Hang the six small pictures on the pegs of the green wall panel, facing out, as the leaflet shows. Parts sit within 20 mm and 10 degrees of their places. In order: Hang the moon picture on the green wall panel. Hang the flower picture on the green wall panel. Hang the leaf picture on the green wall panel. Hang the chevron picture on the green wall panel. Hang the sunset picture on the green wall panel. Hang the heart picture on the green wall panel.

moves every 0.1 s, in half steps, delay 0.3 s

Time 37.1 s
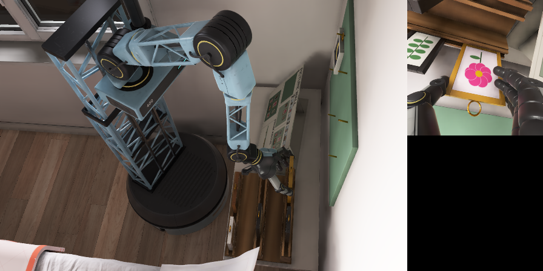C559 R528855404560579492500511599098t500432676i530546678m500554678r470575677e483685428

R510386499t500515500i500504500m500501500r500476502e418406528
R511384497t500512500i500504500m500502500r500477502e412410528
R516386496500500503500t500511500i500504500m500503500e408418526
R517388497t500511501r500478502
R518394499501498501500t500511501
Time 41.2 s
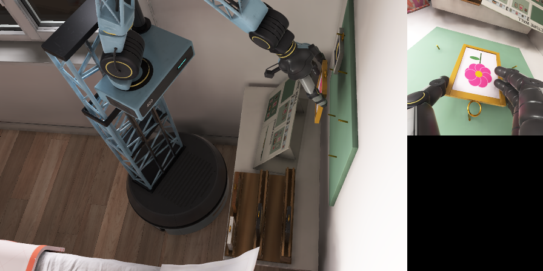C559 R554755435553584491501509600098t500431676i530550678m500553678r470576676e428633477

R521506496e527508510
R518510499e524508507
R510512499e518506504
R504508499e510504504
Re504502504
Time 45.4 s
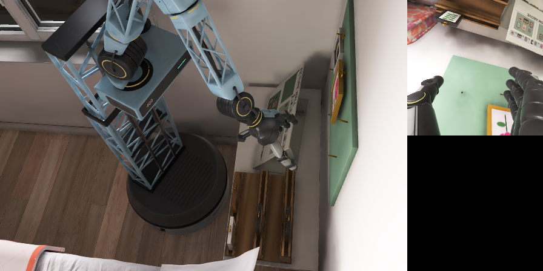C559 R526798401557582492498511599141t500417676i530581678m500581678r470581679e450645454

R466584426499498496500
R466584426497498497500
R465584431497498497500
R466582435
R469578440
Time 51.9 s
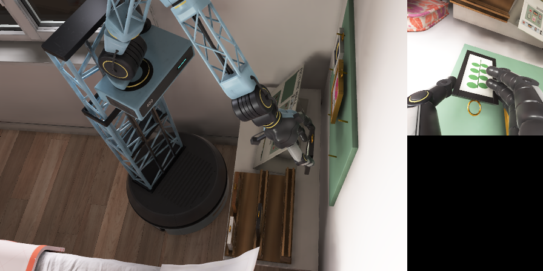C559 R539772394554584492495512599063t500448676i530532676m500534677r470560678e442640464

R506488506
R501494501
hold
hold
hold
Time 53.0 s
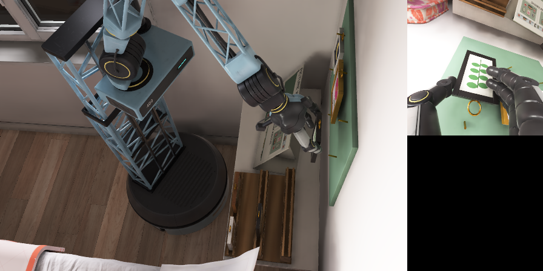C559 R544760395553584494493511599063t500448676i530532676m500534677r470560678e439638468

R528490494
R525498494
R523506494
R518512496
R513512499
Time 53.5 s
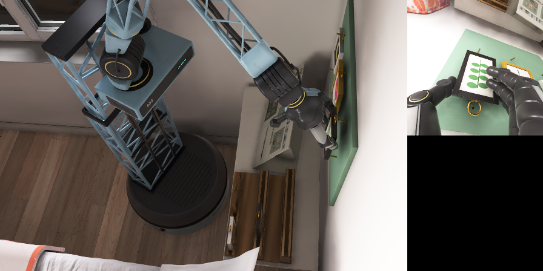C559 R553754393552585495492511599063t500448676i530532676m500534677r470560678e444640469

R506506500
hold
hold
R500500500
hold
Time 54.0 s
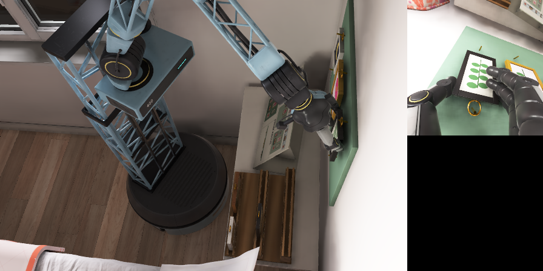C559 R556756393552585495492511599063t500448676i530532676m500534677r470560678e448642468

Rt500518498m500498500r500479499
R500500500t500506500m500499500r500491500
R501502499t500499500m500501500r500500501
Ri500501500r500500501
Rt500499500i500502500m500501500r500499500
Rt500499500m500502500r500499500
Rt500497500i500504500m500504500r500502500
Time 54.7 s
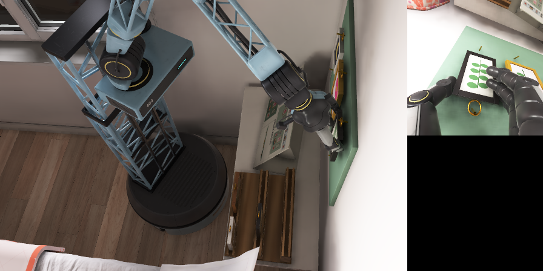C559 R556757393553585495492511599065t500447676i530532676m500535677r470563678e448642468

Rt500493500i500510501m500509501r500506500
Rt500489500i500517502m500516501r500510500
Rt500489500i500522502m500521501r500510500
Rt500488500i500522501m500521500r500510499
Rt500488500i500516500
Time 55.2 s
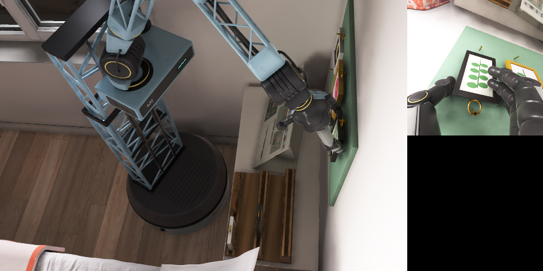C559 R556757393553585495492511599077t500442676i530539677m500542678r470567679e448642468

R500500500t500489500m500508500r500503500
R500500500t500491499m500503500r500499500
R492500500
R482500501t500496498i500501500r500497500
R462500504t500501500r500498500
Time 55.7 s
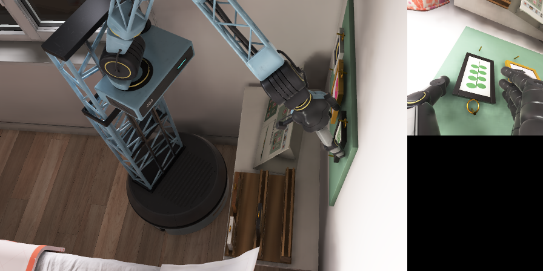C559 R555757393553585495492511599114t500429677i530565678m500565678r470578678e448642468

R443500508t500505500r500498500
R425514507t500506501r500497500
R412536500t500505500r500497500
R412560494r500497500
R421578486t500502500r500497500
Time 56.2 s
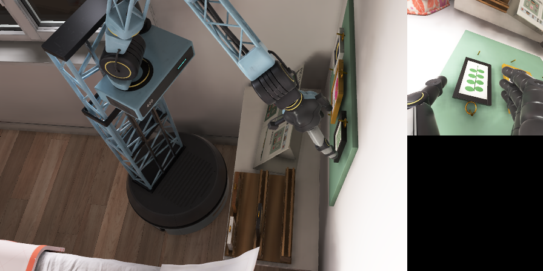C559 R547757394553585495492511599115t500427676i530566678m500566678r470575678e439638468

R432588480501502499500r500497500
R439596476500502497500r500497500
R444598474r500497500
R445598473500500497500r500497500
R446598474499502496500
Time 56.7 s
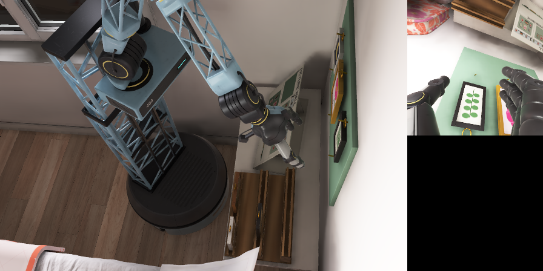C559 R526775391554584495493511599112t500431676i530566678m500566678r470570678e438639460

R446598474499502496500r500498500e546538438
R445598476499500496500e554546438
R446598474499500496500
R446598474499502496500
R446598474499502496500
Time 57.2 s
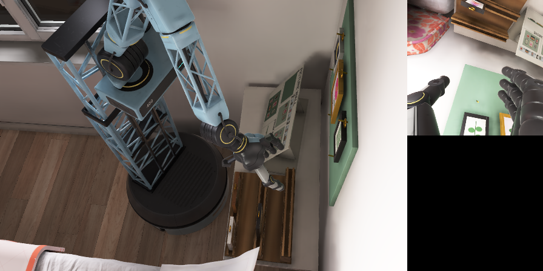C559 R512801385556582494494512599112t500431676i530566678m500566678r470567678e449648444

R446598474
R446598474499500496500
R446598477
R445598479500502497500
R449592480499502499500
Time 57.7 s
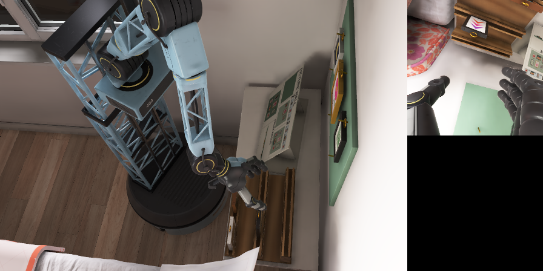C559 R498827378559580493495513599111t500431676i530566678m500566678r470566678e462666424

R455584483
R463566489
R472548494
R483528497
R492514500
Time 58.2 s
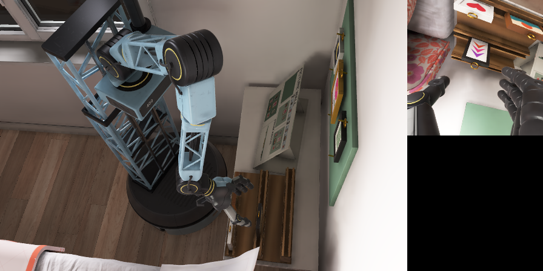C559 R485851373561579492496514599111t500431676i530566678m500566678r470566678e468688406

R496506501
hold
hold
R501500499
R506510500
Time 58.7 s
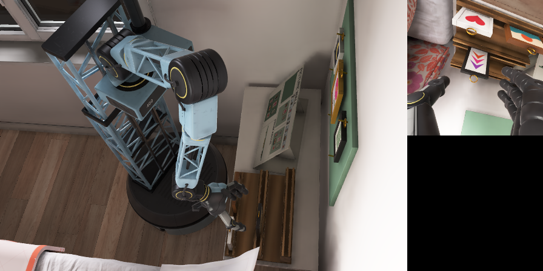C559 R482856373561579491496514599111t500431676i530566678m500566678r470566678e469692403

R513522499
R523540497
R530554496
R537564495
R537562495
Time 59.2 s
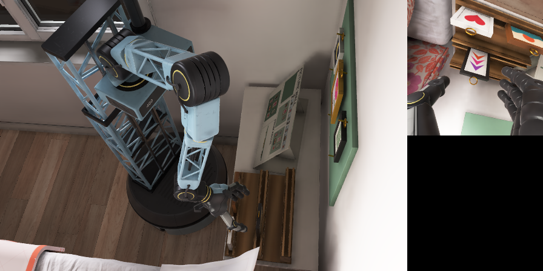C559 R485861372561579492496514599111t500431676i530566678m500566678r470566678e471697402

R530550496
R523536497
R516528499
R514522500
R510514499
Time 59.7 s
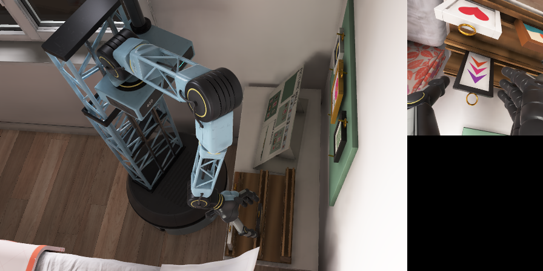C559 R493875371561579492496513599111t500431676i530566678m500566678r470566678e478710400

R504506499
hold
R500500500
hold
hold
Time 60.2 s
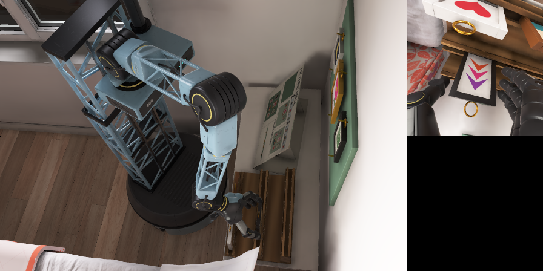C559 R495878370561579491496514599111t500431676i530566678m500566678r470566678e479713400

R500496500t500502500i500498500m500499500r500498500
R501494501t500505500i500495500m500496500r500494500
R501494501t500508500i500492500m500492500r500491500
Rt500511500i500490500m500490500r500489500
Rt500509500i500489500m500489500r500489500
Rt500507500i500489500m500489500r500489500
Rt500494500i500489500m500489500r500500501
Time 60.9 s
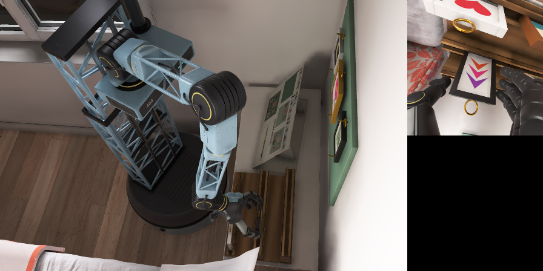C559 R495877371561579491496514599100t500437676i530560678m500560678r470559678e479712400

Rt500497500i500501500m500501500r500499500
Rt500508500i500499500m500499500r500495500
Rt500520499i500494499m500495499r500489499
Rt500526498i500489499m500489499r500485499
R500498500r500484499
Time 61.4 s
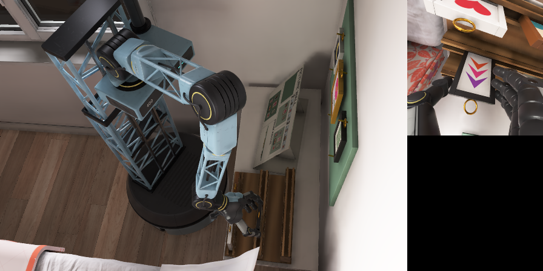C559 R495877371561579491496514599088t500437676i530548678m500549678r470556678e479713400

R499488501t500525497i500489499m500489499r500475498
R500472503t500525497i500491499m500490499r500471498
R501448501t500525497i500493499r500469497
R504428499
R514410497m500495499r500468497
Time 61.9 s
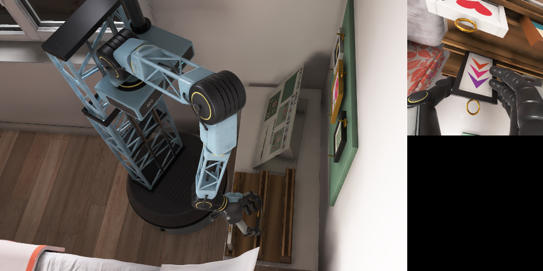C559 R495876371560579492495514599071t500446676i530535677m500540677r470559678e479710401

R531398494
R548396495
R561402493m500498500
R571408497
R575412507
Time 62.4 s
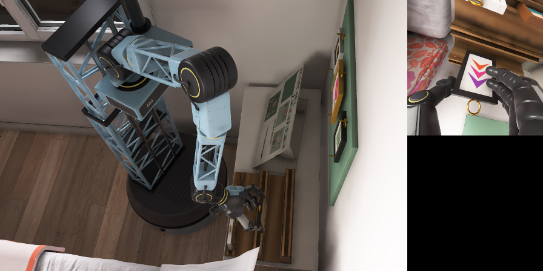C559 R500855370560579491496514599065t500446676i530530676m500535677r470559678e473688411

R575420527501500501500
R572428547
R566438567501500501500
R560448584500500503500
R552460595500500503500
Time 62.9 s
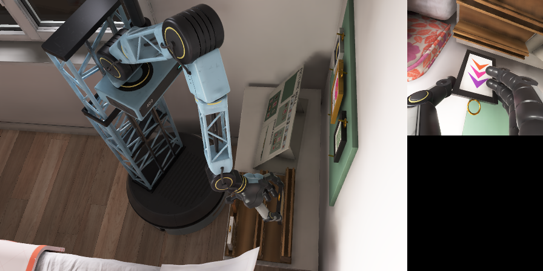C559 R518832373560580492496513599065t500447676i530530676m500535677r470559678e468670426

R546470601
R538480606501500501500
R532486609500500503500
R529490612501498504500
R529492612
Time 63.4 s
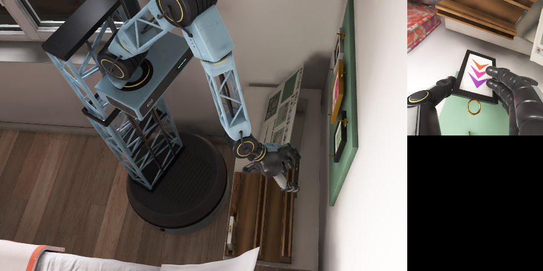C559 R532821396558581492496513599065t500447676i530530676m500535677r470559678e467660445

R528492610500500503500
R526492612500500503500
R528490613
R528492610500500503500
R528492610501500504500
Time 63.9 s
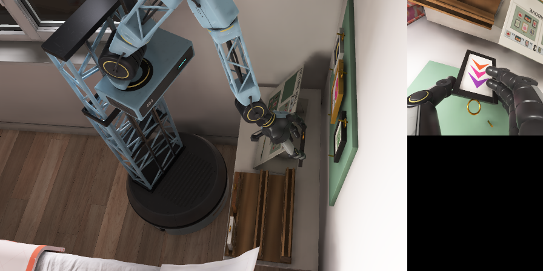C559 R540819425556583492495513599065t500447676i530530676m500535677r470559678e469655465

R528492613
R526492612
R526492609
R525492602
R521494589
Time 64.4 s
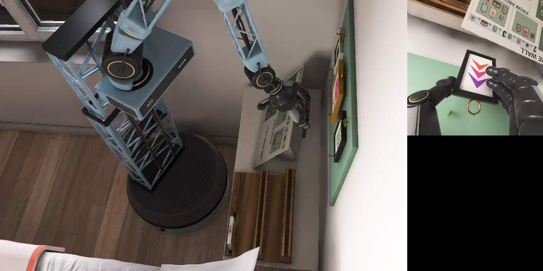C559 R548817454554584493495512599065t500447676i530530676m500535677r470559678e469654486

R515494567
R511496545
R506498525
R504498513
hold
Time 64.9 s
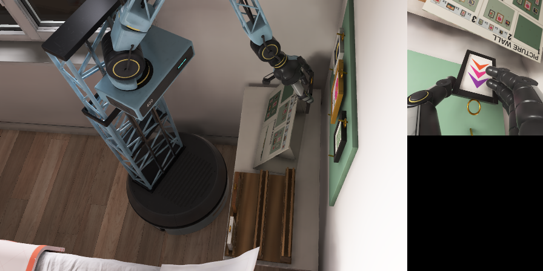C559 R553815477554584493495512599065t500447676i530530676m500535677r470559678e467654502

hold
hold
hold
R507488496
R517474494501498501500
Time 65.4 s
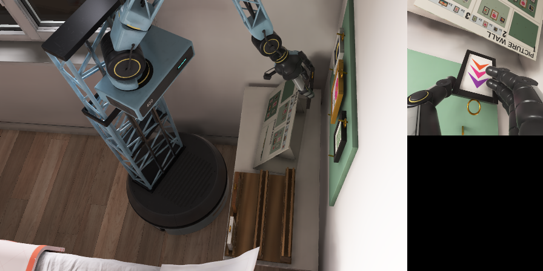C559 R554815479554584493495512599065t500447676i530530676m500535677r470559678e467655503

R530456490500496503500
R538446487501494504500
R541454490
R537470489
R531488494
R527496496
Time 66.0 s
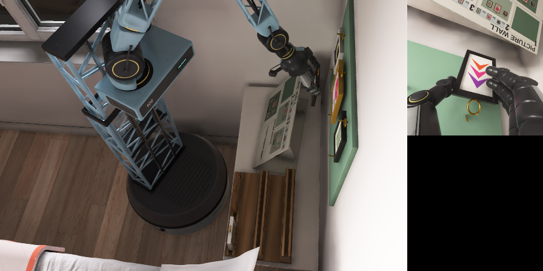C559 R561806477552585494492511599065t500447676i530530676m500535677r470559678e463650491

R523506494
R518512496
R511512500
R506508500
hold
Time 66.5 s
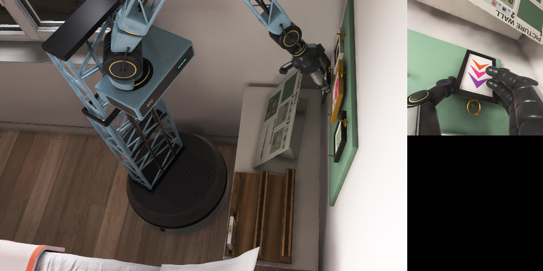C559 R568805475552585495492511599065t500447676i530530676m500535677r470559678e467652487

hold
hold
hold
R500500500t500512499m500499500r500483500
R501502499t500499500m500499500r500500501
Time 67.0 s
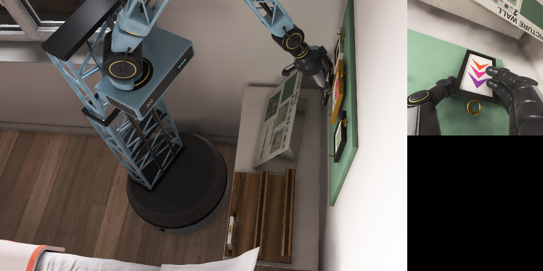C559 R570806475552585495492511599065t500447676i530530676m500535677r470559678e468653487

Ri500501500m500501500r500501500
Rt500499500
Rt500499500i500502500m500502500
R500500500t500499500i500502500m500502500r500499500
Rt500495500i500506500m500506500r500504500
Rt500491500i500514501m500513501r500508500
Rt500489500i500520502m500519501r500511500
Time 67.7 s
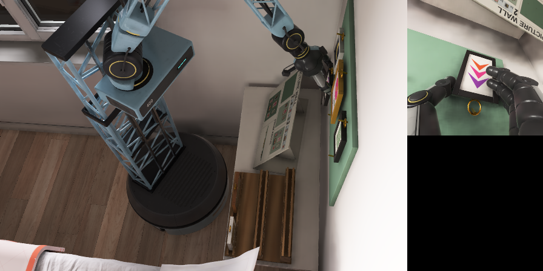C559 R570806475552585495492511599068t500444676i530532676m500536677r470562678e468653487

Rt500487500i500523502m500522501r500511500
Rt500485500i500522501m500519500r500510500
R500500500t500481499i500518500m500515500r500510500
R499500499t500479497i500515500m500512500r500510500
R492500500t500479496i500513500m500511500r500510500
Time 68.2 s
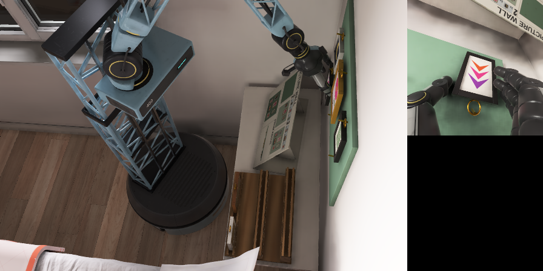C559 R570807476552585495492511599102t500434676i530556679m500559679r470575678e468653488

R482498501t500481495i500512499m500511499
R460498505t500491500i500511499m500511499r500503500
R442500507t500499503i500509500m500511500r500501500
R424510497500498503500t500504504i500506501m500509500
R410526483t500501502i500506500m500505500
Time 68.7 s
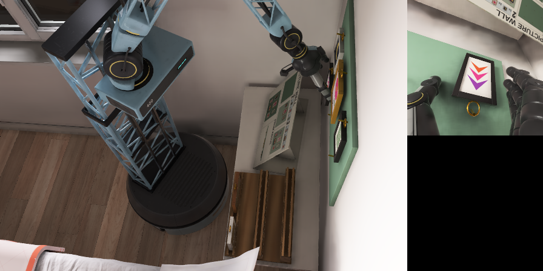C559 R567806476552585495492511599148t500408673i530579678m500579678r470590678e466651490

R410540463500500506500m500502500
R418552449501502507500
R435562435503502508500
R447566426501502507500e545530461
R447566426501502507500e550534462
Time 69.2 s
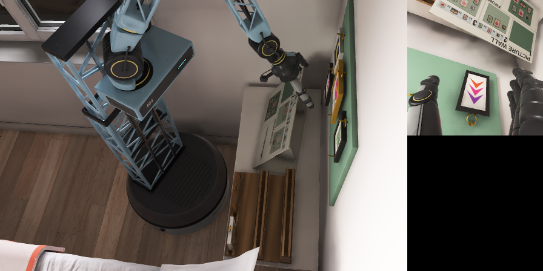C559 R546812472550586495491510599152t500407676i530591678m500591678r470591678e463650490

R441564432501504507500
R438564432501504507500
R435562432501504507500
R434560433503504506500
R431560433501504504500
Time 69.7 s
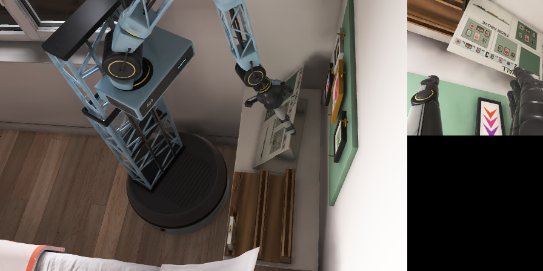C559 R530830454545589496493508599152t500407676i530591678m500591678r470591678e476659479

R431560433
R430560435500504503500
R428560436
R428558436501504499500
R424558437500504494500
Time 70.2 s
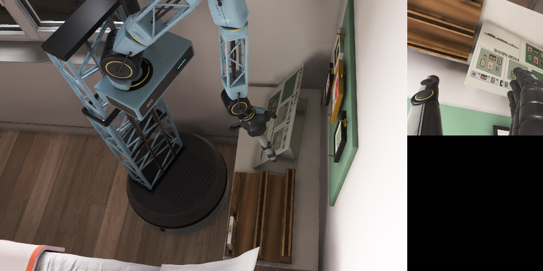C559 R512846436541591496495507600152t500407676i530591678m500591678r470591678e488672466

R421556440499504490500
R417554447496502484500
R414550453497502480500
R410546457497502480500
R405544461497502480500
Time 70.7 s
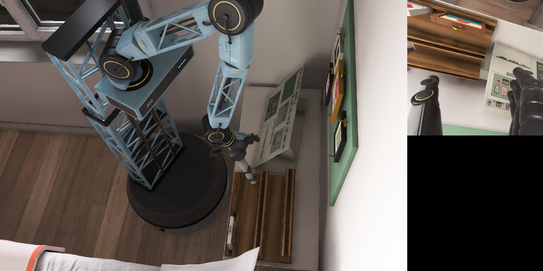C559 R493861421545589494499507600152t500407676i530591678m500591678r470591678e498695446

R407540471496500482500
R414536481497500486500
R432528494
R452520503
R472512506500500497500
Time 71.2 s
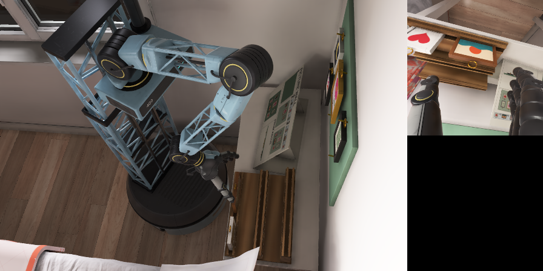C559 R469872411559581491502510600152t500407676i530591678m500591678r470591678e497726417

R484508504
R493504501
hold
hold
R500500500
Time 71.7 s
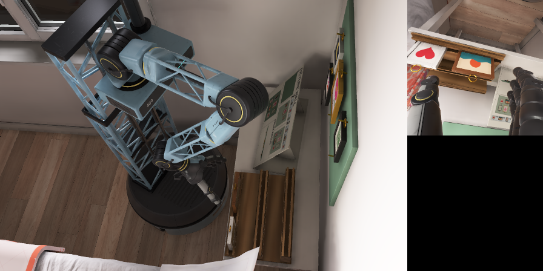C559 R460876412561579491502510600152t500407676i530591678m500591678r470591678e494735410

hold
R503506500
R510514499
R521530493
R533546490
R540560489
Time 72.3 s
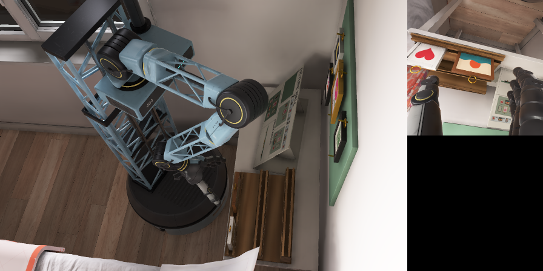C559 R461878411561579491502510600152t500407676i530591678m500591678r470591678e495736410

R540562492
R535554493
R527542496
R520530497
R513524499
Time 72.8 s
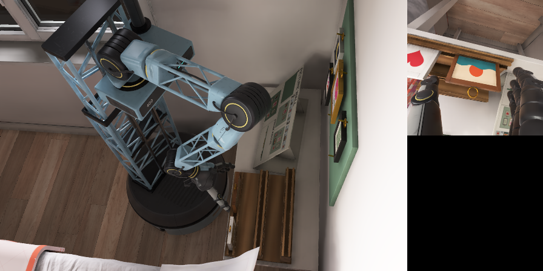C559 R470892409561579491502509600152t500407676i530591678m500591678r470591678e497745412

R510516499
R507510499
hold
hold
R500500500t500501500i500499500
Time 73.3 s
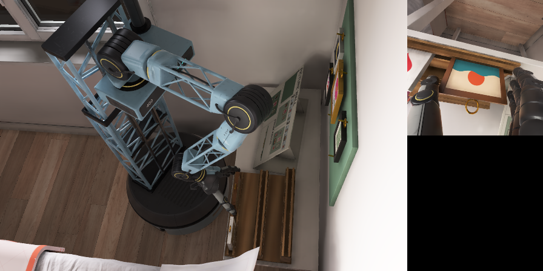C559 R474898408561579491502510600152t500407676i530591678m500591678r470591678e498749413

R500502500t500504500i500496500m500496500r500496500
R503504500t500507500i500493500m500492500r500493500
Rt500509500i500491500m500490500r500490500
Rt500510500i500490500m500490500r500490500
Rt500501500i500490500m500490500r500501500
Rt500496500i500490500m500490500
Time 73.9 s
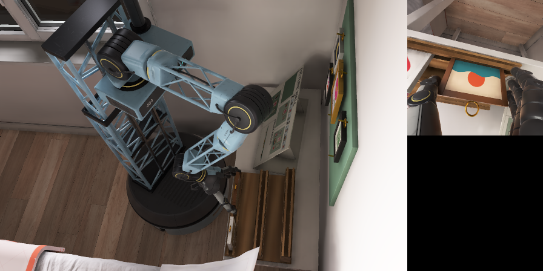C559 R474898408561579491502510600145t500414677i530583679m500582678r470583678e498749414

Rt500502501i500501500m500500501r500495501
Rt500514503i500498501m500498501r500488502
Rt500526505i500493502m500493502r500484503
Rt500527505i500489502m500489502r500482504
Rt500525504i500490501m500489501r500476504
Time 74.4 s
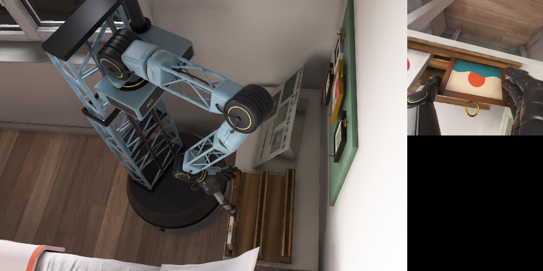C559 R474898408561579491502510600134t500416677i530574679m500573679r470583678e498749414

R499498501t500524502i500493500r500472504
R501488501
R501472501m500493500r500470505
R501452499
R501436499e497432506
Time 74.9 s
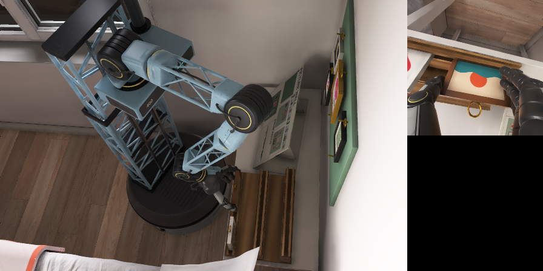C559 R474898408561579491502510599122t500422677i530561680m500567680r470587676e499748414

R508416497500500500500e493408513
R517400497r500468506e491382523
R530396496
R537400495
R542406495501500501500
